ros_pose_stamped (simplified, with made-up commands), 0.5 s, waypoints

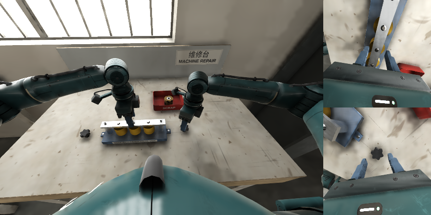R 405 -136 64, 0 1 -100, 82 -58 -1, 60. L 405 103 109, -1 0 -100, 100 3 -1, 46. Base. Head -3 45. Camera 111 -5 461, 71 -4 -70, -6 -100 0
right_pose: {position: {x: 0.4045, y: -0.1362, z: 0.0643}, orientation: {x: -0.888, y: -0.459, z: -0.001, w: 0.006}}
right_gripper: {position: 0.0598}
left_pose: {position: {x: 0.4046, y: 0.1029, z: 0.1091}, orientation: {x: -0.696, y: -0.718, z: 0.003, w: 0.001}}
left_gripper: {position: 0.0463}
base: {forward: 0.0000, left: 0.0000, turn_left: 0.000}
head: {pan: -0.060, tilt: 0.779}

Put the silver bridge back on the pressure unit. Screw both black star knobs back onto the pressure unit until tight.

right_pose: {position: {x: 0.4044, y: -0.1361, z: 0.0646}, orientation: {x: -0.888, y: -0.459, z: -0.001, w: 0.006}}
left_pose: {position: {x: 0.4050, y: 0.1645, z: 0.1321}, orientation: {x: -0.350, y: -0.937, z: 0.004, w: 0.002}}
left_gripper: {position: 0.0598}
base: {forward: -0.0001, left: 0.0001, turn_left: 0.000}
